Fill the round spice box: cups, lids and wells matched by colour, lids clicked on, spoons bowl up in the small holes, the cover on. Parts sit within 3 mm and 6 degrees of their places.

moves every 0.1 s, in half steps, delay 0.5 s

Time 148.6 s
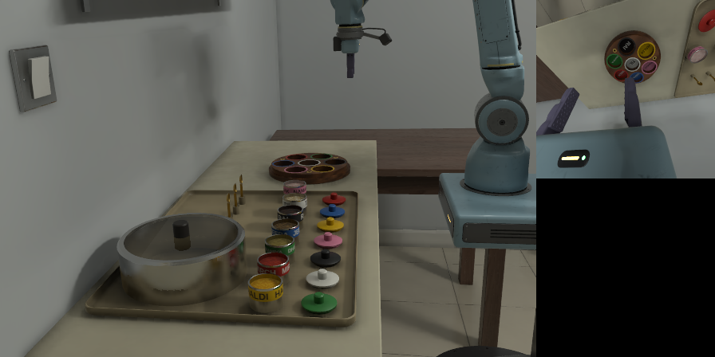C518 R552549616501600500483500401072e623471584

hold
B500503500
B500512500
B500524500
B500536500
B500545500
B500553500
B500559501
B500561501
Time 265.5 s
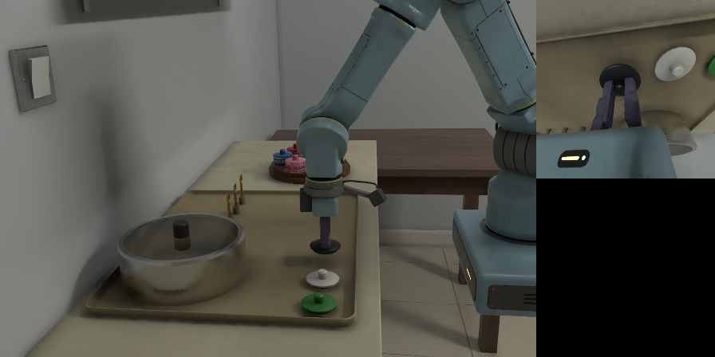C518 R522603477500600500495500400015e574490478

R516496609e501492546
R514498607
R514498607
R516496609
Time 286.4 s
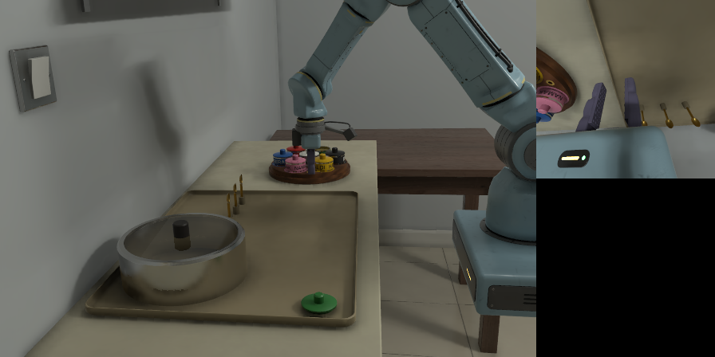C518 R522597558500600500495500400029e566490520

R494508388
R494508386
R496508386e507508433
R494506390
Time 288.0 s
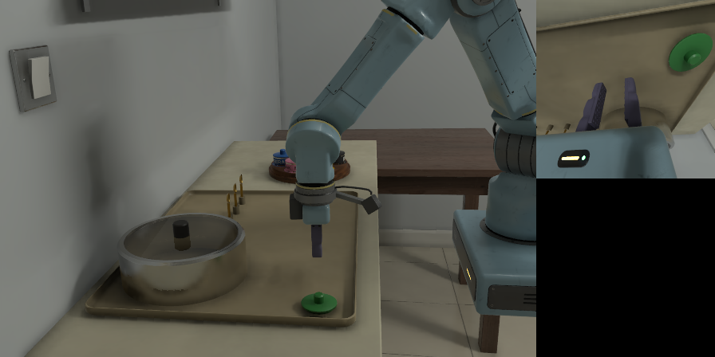C518 R517603459500600500495500400029e575494468

R499502482e499506492
Re500502498
R500500500
R500500500
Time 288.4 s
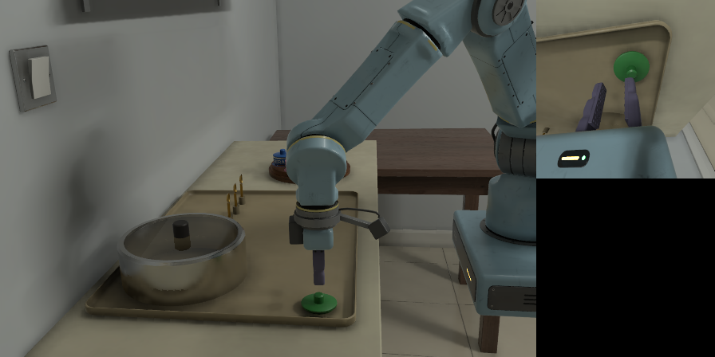C518 R516604440500600501495501400029e577500456

hold
hold
R500508500
R500516498
R498522500
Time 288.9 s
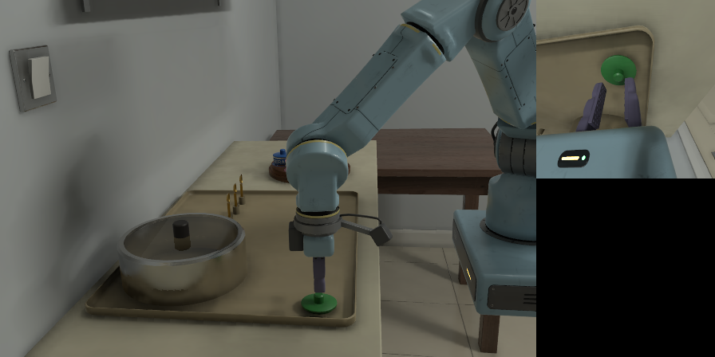C518 R516605436500600500495500400029e578502453

R498524502
R500522502
R500516502
R500508502
hold
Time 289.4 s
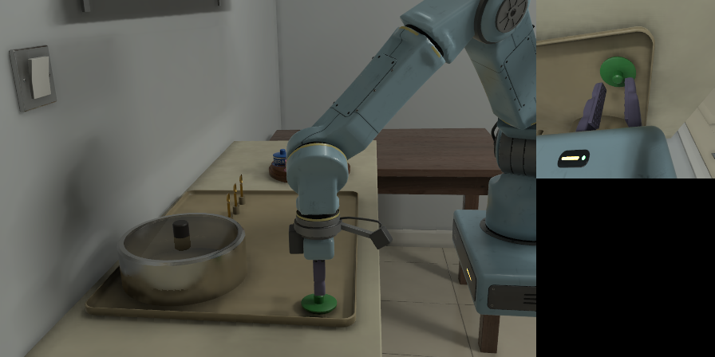C518 R516606436500600500495500400029e577503453

hold
R500500500500500500471
hold
hold
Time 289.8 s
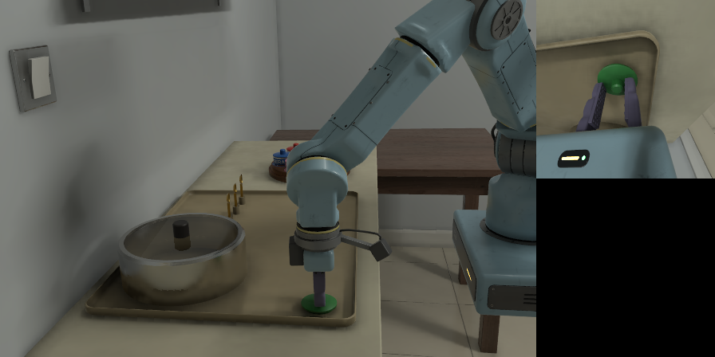C518 R516611436500600500495500400029e575505452

hold
hold
hold
R500498500
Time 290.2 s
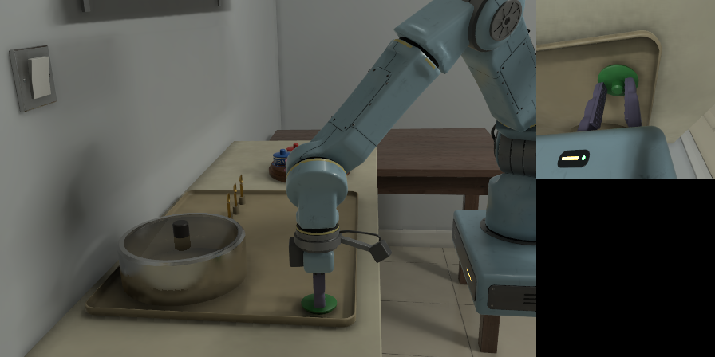C518 R516611436500600500495500400023e575505452

R500488500
R500470502
R501444512
R502426530
R506430558
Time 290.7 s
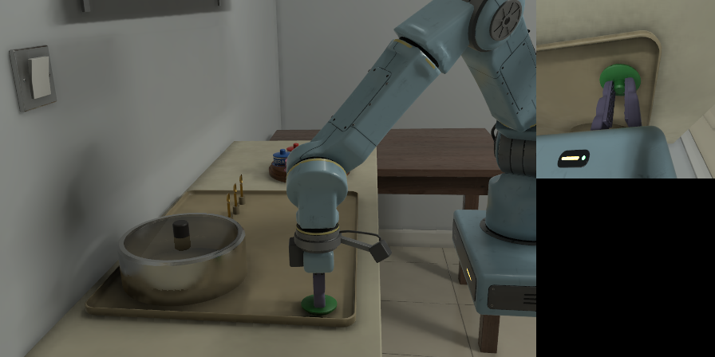C518 R516611436500600500495500400015e575505452

R508444584
R509466604e514460557
R512484611e506468554
R512496609e500474552
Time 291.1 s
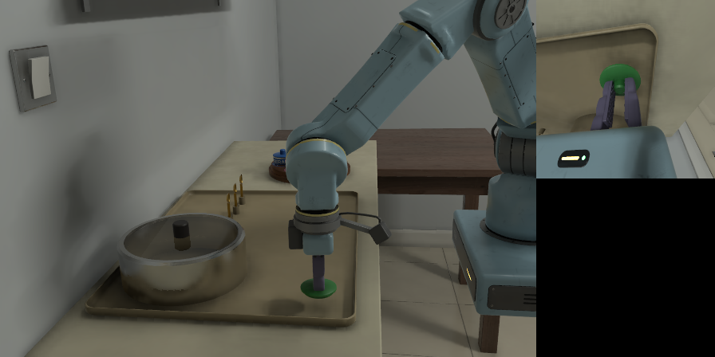C518 R516602438500600500495500400015e577501454

R510498612e498476554
R510498614500500500500e496480554
R510498612
R510498612
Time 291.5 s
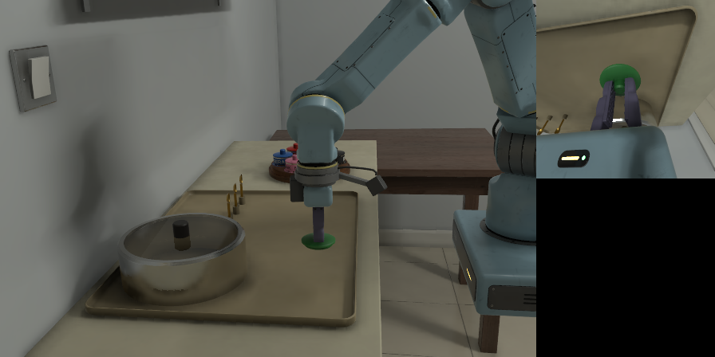C518 R518592457500600500495500400015e582491466

R510498612
R510498612
R510498612
R510498612
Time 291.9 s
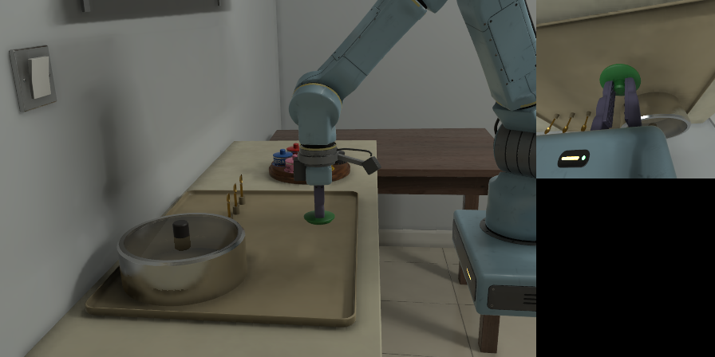C518 R520592478500600500495500400015e581486478

R512498611
R510498614
R510498614e485504545
R510498614e485506545
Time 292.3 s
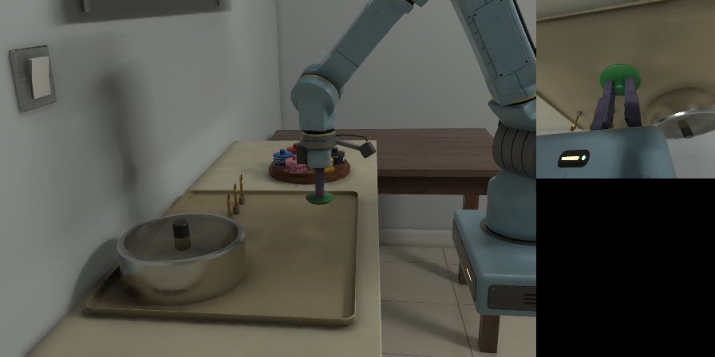C518 R522591506500600500495500400015e580483490

R510498612502500502500e483508549
R510496612e484508553
R510496612e482512555
R510498612e482516557
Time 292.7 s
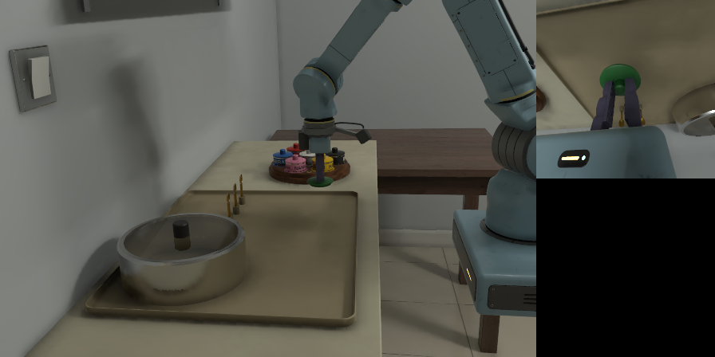C518 R524591530500600499495499400015e577483502

R510498612e482520559
R510498614e482522561
R510498612e482524563
R512498613e485526565
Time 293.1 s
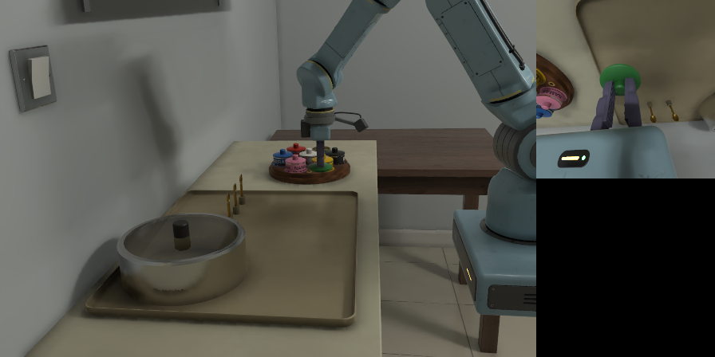C518 R527590555500600500495500400015e574484512

R510496614e487530567
R510496612e489532569
R510498612e491536571
R512500613e491542575
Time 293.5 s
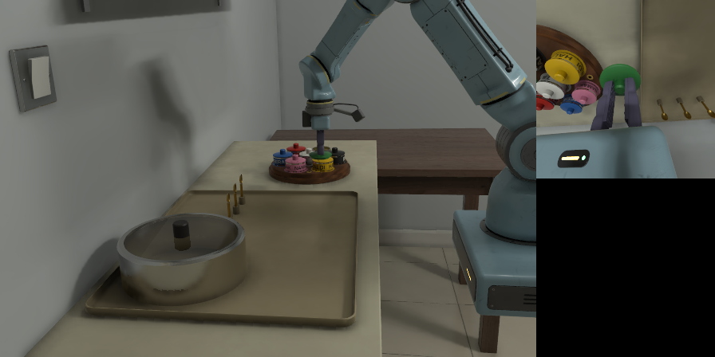C518 R529590579500600500495500400015e570488526

R510502610e495544575
R509506600e497546570
R508512586e498546562
R506516562e497538546
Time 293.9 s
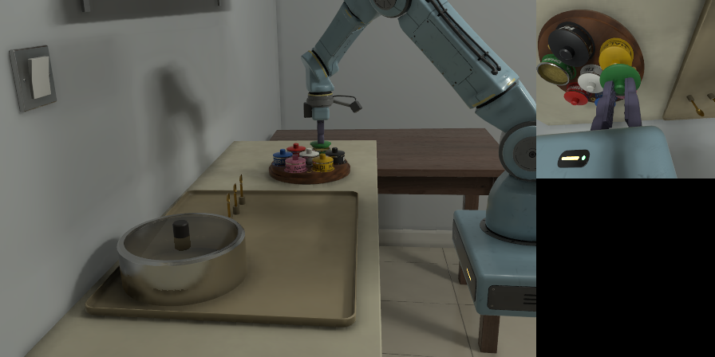C518 R531589604500600500495500400015e566495540

R505518538
R501512516
R500508504
R498502500
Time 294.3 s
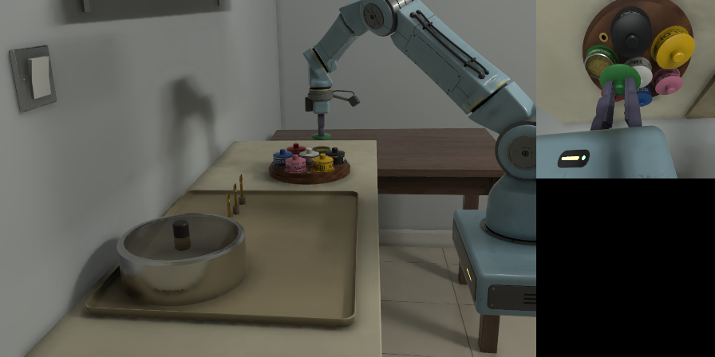C518 R533590626501600500495500400015e565505557

hold
hold
hold
hold
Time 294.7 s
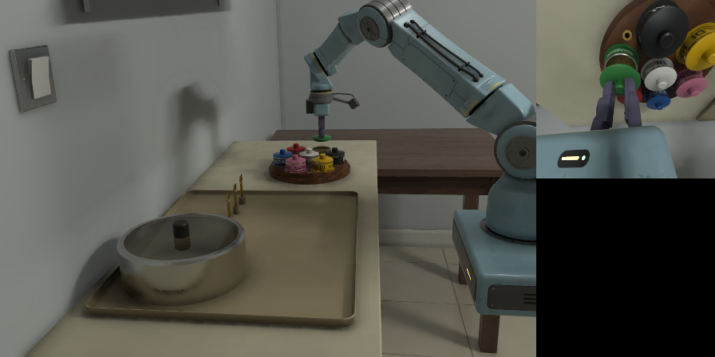C518 R534593634500600500495500400015e564511564

R500512500
R500524500
R500532502
R500532500
R500530500
R500526500
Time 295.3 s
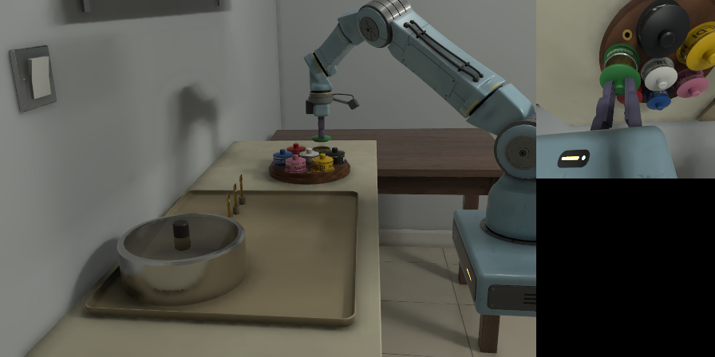C518 R534593634500600500495500400015e564511564

R500526500
R500532500
R500532500498500500500
R500532500
